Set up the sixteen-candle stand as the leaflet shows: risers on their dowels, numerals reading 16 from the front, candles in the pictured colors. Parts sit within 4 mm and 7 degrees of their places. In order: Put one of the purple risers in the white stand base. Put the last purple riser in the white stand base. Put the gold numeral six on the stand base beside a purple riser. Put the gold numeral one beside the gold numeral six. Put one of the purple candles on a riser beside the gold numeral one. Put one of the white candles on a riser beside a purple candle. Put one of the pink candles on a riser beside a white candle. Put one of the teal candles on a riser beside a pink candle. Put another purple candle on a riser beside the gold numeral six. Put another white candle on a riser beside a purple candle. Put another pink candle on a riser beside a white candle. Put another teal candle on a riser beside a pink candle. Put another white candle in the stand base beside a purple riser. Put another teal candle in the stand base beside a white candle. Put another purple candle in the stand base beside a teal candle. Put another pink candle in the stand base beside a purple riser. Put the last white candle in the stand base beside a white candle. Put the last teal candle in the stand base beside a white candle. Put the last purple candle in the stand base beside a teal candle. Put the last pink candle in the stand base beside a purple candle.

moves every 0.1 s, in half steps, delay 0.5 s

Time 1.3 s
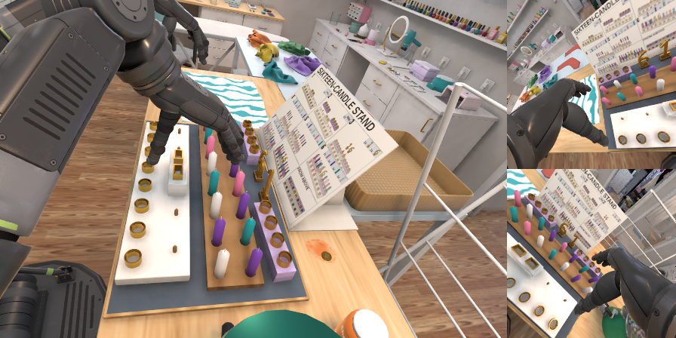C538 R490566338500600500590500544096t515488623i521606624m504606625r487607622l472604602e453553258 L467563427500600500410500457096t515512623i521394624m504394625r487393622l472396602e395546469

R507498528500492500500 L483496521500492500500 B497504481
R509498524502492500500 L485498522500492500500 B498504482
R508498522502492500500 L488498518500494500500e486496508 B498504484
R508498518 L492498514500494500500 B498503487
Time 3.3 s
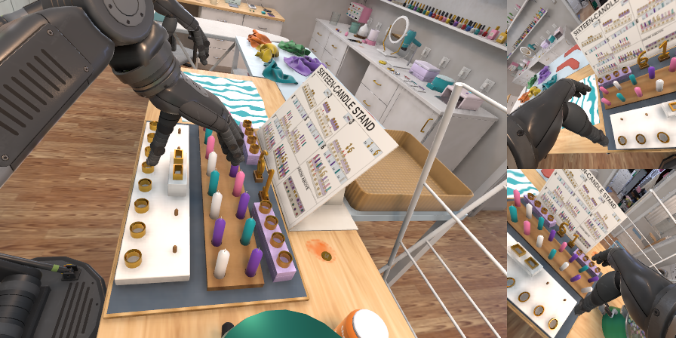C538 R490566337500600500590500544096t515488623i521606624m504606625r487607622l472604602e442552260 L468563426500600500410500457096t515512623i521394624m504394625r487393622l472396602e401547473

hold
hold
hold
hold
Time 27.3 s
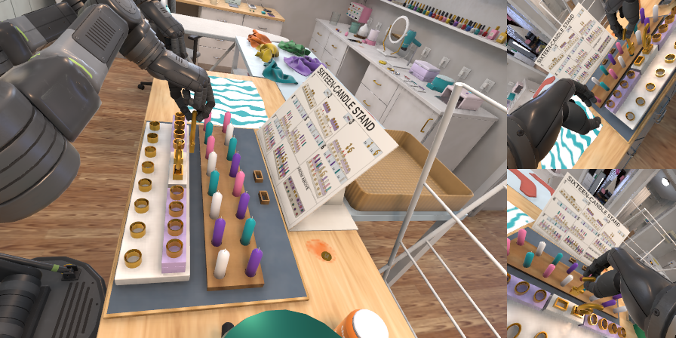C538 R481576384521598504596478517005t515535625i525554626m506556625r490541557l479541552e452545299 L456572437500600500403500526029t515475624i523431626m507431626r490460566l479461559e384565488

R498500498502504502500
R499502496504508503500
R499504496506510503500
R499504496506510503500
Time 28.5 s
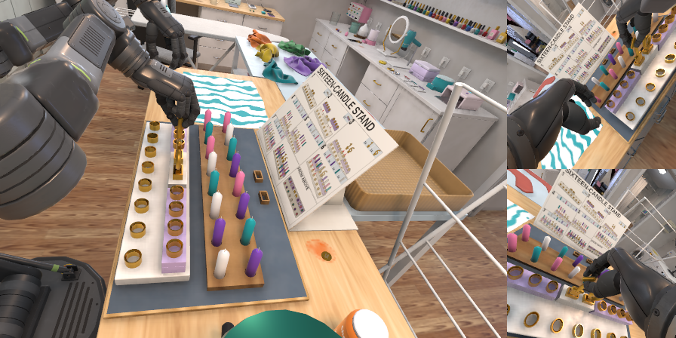C538 R476582385519598506598480509005t515535625i525554626m506556625r490542556l478542551e452546301 L456572437500600500403500526029t515475624i523431626m507431626r490460566l479461559e384565488

hold
hold
Rt501507498i499496498m500497498
R498500498t500501500i500499500m500499500
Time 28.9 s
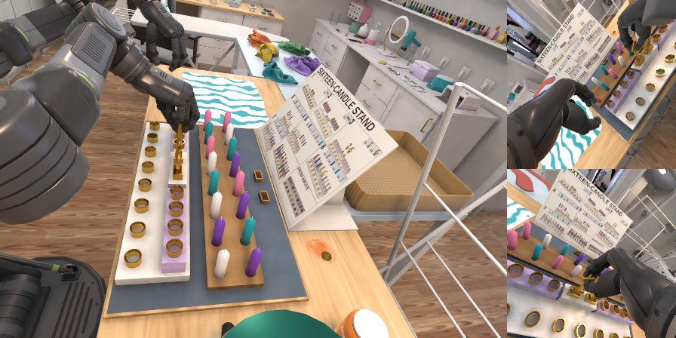C538 R476585385520598506598480509005t515535625i525554626m506556625r490542556l478542551e453548301 L456572437500600500403500526029t515475624i523431626m507431626r490460566l479461559e384565488

Rt500499500i500501500m500501500
R498496498t500498500i500502500m500502500
Rt500498500i500502500m500503500
R498494498t500498500i500503500m500503500
R498494498t500493500i499510500m500508500r500500503l500498502
R499490496t500500499i499503499m500501499r500499504l501497503
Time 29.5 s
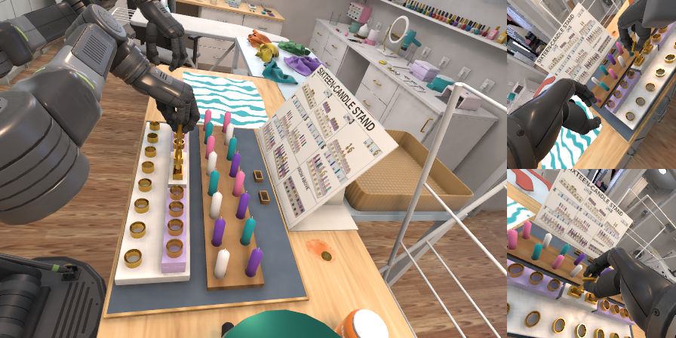C538 R476585385520598506598480509006t515535625i525555626m506556625r490542556l478542551e453548301 L456572437500600500403500526029t515475624i523431626m507431626r490460566l479461559e384565488

R498478489500498500500t501496499i499506499m501505500r500497504l500498505
R498464477500496502500t501495499i500506499m501506500r500499505 L501498494
R499466445499490504500t500495500r500499505l500500502 L510502479e509494495
R500476415497482506500t500497500i500504500r500500504l501500502 L525508462e524490490
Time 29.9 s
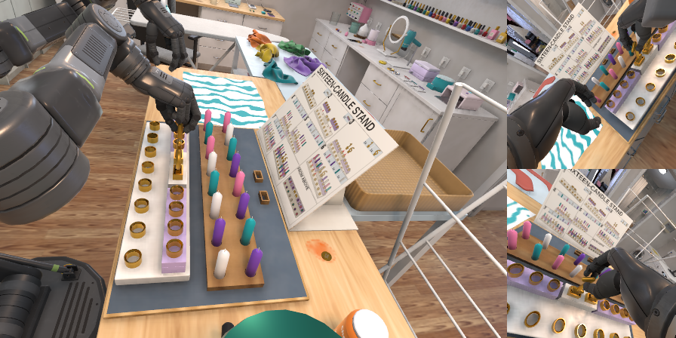C538 R476585385519598506598480509011t514532625i525557626m506559626r490542556l478542551e453548301 L456572437500600500403500526029t515475624i523431626m507431626r490460566l479461559e384565488

R501482395495478507500m500501500 L543514438
R502486389495478507500r500500502l501500502 L556520420
R502488391495478507500r500500501l500500502 L563524413
R500488392494478509500 L563524413
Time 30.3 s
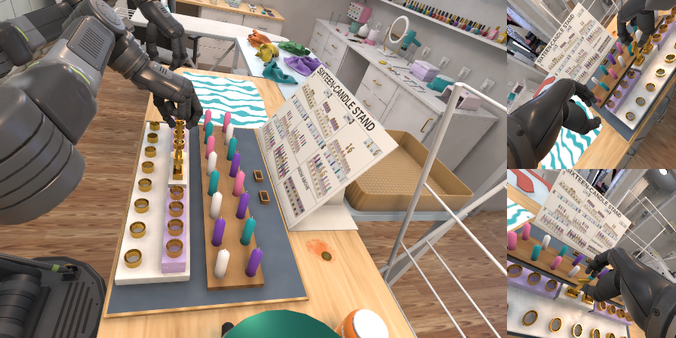C538 R476581383519598506598481510023t515528624i524565625m506566625r490540561l478539556e452546299 L456572437500600500403500526029t515475624i523431626m507431626r490460566l479461559e384565488

R499486394494478509500 L563524413
R499486394497478508500 L561526413e570492443
R500486392497478508500 L564526411e569494437
R500488392495478507500 L563524413e566496432
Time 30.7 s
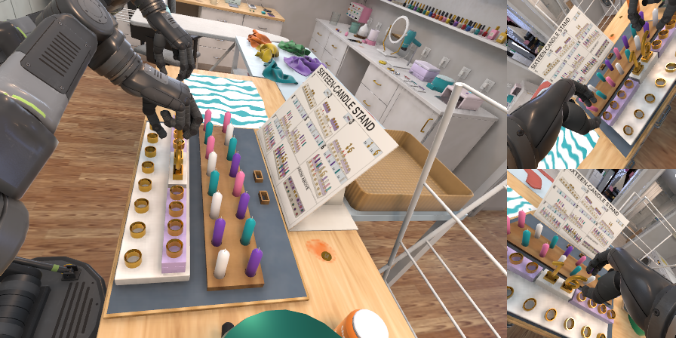C538 R477577361513599505596486526029t515525624i524569625m507569625r490540566l479539558e448551271 L466576423500600500403500526029t515475624i523431626m507431626r490460566l479461559e398562481

R501488397495478507500 L563526413e563498427
R501488407495480507500 L563524413
R500490427495484505500 L563526415
R498492451497490504500 L563524415
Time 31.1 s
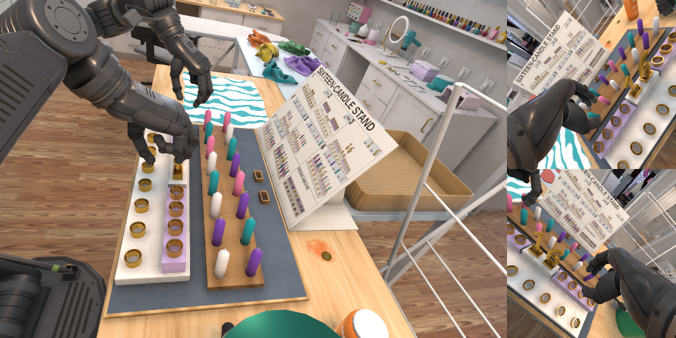C538 R477574342508600504591492540029t515525624i524569625m507569625r490540566l479539559e441555256 L478581407499600500403499526029t515475624i523431626m507431626r490460566l479461559e410561472

R498494475498494502500 L565526416
L565524416
L562524419
L557522424
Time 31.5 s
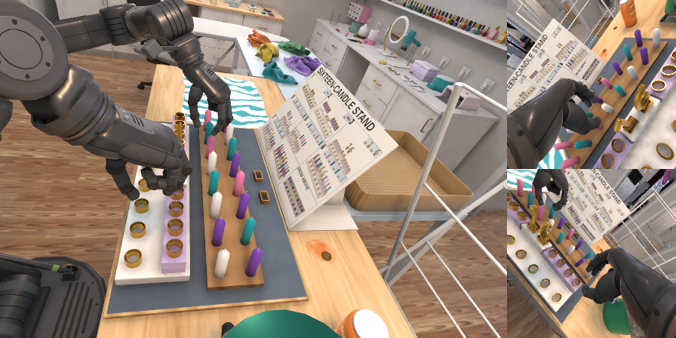C538 R478572318501600501584498555029t515525624i524569625m507569625r490540566l479539559e429562240 L494587387499600500403499526029t515475624i523431626m507431626r490460566l479461559e427561452

L544516441e516504417
L531510459e509498437
L515502482e503502468
L503498496e502502488
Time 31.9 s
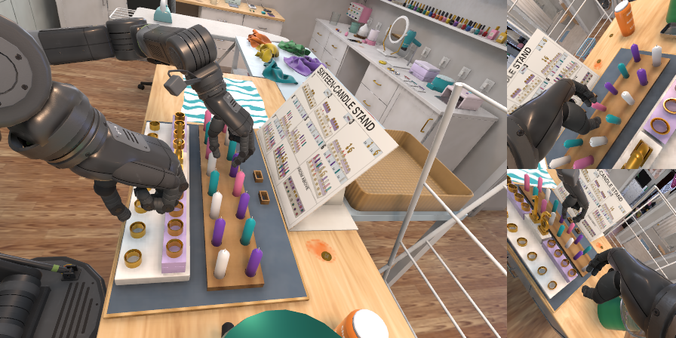C538 R478572313500600500582500558029t515525624i524569625m507569625r490540566l479539559e427563239 L508593369499600500403499526029t515475624i523431626m507431626r490460566l479461559e436563432

hold
hold
hold
hold
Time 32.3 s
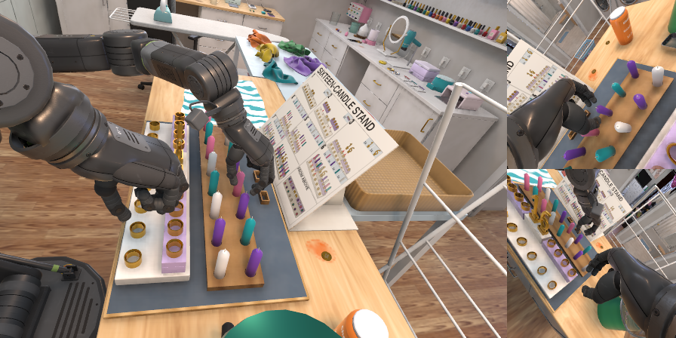C538 R478572313500600500582500558029t515525624i524569625m507569625r490540566l479539559e428563239 L516597358499600501403499526029t515475624i523431626m507431626r490460566l479461559e438563420

hold
R495498505 L497496504
L497496506
hold
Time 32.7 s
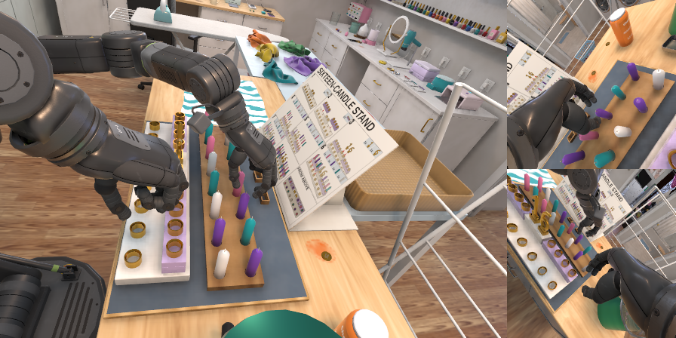C538 R478572313500600500582500558029t515525624i524569625m507569625r490540566l479539559e428563239 L517597357500600500403500526029t515475624i523431626m507431626r490460566l479461559e438564419

hold
hold
L498516502t500494500i500507500m500506500
L498534502t500489500i500513500m500512500
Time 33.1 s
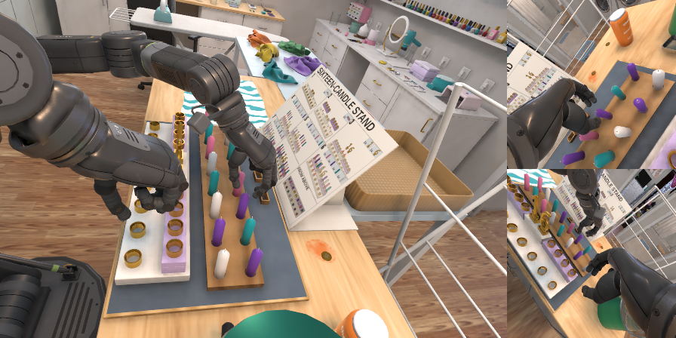C538 R478572313500600500582500558029t515525624i524569625m507569625r490540566l479539559e428563239 L517597357500600500403500526029t515475624i523431626m507431626r490460566l479461559e438564419

L498544502t501497499i500503499m500502499
L498538502t501492498i500505498m499504498r500500498l500500499
L498524502t500499499i500503499m500502499r500500501l500501500
R498498502 Lt500494499i500507499m500506499r500500499
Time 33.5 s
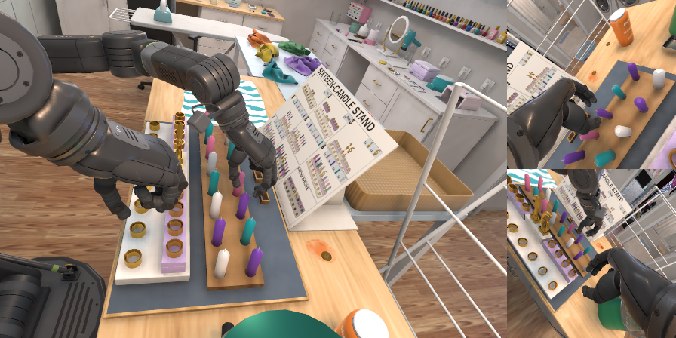C538 R477572313500600500582500558029t515525624i524569625m507569625r490540566l479539559e428563239 L517597357500600500403500526029t515475624i523431626m507431626r490460566l479461559e438564419

Lt501491498i499508499m500507499r500500497l500500498
L496496501t501489497r500500497l501500497
L496476501t501487496r500500497
L495452505t501486496i499506498m500506498r500500497l501499498
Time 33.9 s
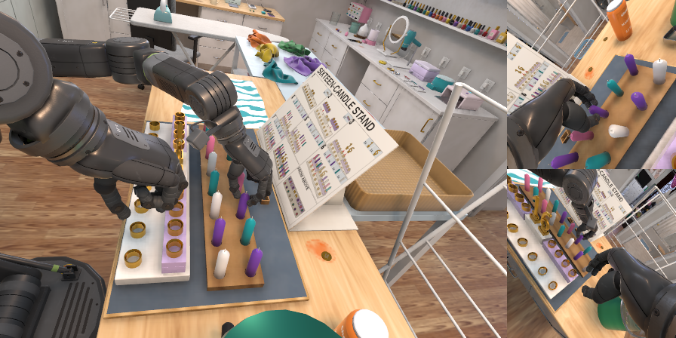C538 R478572313500600500582500558029t515525624i524569625m507569625r490540566l479539559e428563239 L517606357500600500403500526014t515468624i524439625m506439625r490460565l479461559e439569421

L486420512t501485496i498507497m499506497l500500498
L472404524e487446516
L454404543t502486496m499507497r500500497l500500498
L439422559
